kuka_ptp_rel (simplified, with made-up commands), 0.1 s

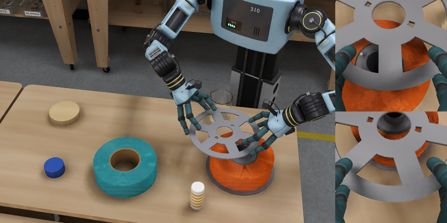R joints 55 10 -41 80 -106 85 -132, 528 60 145, -2 68 -74, 100 1 -1, 87, tips 19 -53 132, 19 50 133, -19 70 129, -19 -63 131. L joints 38 60 -28 99 -78 80 -141, 504 236 147, 17 -66 -73, -97 -25 0, 84, tips 19 51 132, 19 -49 133, -19 -68 128, -19 63 130. Torso joints 831. Base. Camera 1404 520 1089, -61 -41 -68, -56 83 -1

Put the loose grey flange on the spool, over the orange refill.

R: PTP_REL {A1 0.50, A2 -1.62, A3 -0.96, A4 -2.02, A5 -0.80, A6 -1.27, A7 0.06}
R: GRIP(86.9)
L: PTP_REL {A1 0.60, A2 -0.39, A3 -0.15, A4 -2.99, A5 0.28, A6 1.38, A7 -2.78}
